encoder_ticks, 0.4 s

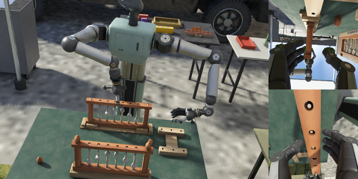R joints 99 17 -108 122 -62 -1 4, 361 15 1018, -4 17 -98, -98 -18 1, 47, tips 0 -33 144, 23 31 146, 0 31 147, -23 31 147. L joints 62 89 -118 90 -11 65 -65, 317 400 944, 15 -91 -38, 99 16 0, 44, tips 0 32 145, 23 -30 147, 0 -30 146, -23 -30 147. Torso joints 851. Base. Camera 1857 343 2199, -81 -13 -57, -22 97 9
3176,2238,818,3442,1341,2037,2093,47,0,-33,144,23,31,146,0,31,147,-23,31,147,2750,3065,709,3072,1921,2792,1304,44,0,32,145,23,-30,147,0,-30,146,-23,-30,147,851,0,0,2048

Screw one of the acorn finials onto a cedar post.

3222,2261,854,3468,1320,2091,2111,50,0,-35,145,23,33,146,0,34,147,-23,34,147,2749,3063,708,3069,1924,2793,1305,44,0,32,145,23,-31,147,0,-30,146,-23,-31,147,852,0,0,2048
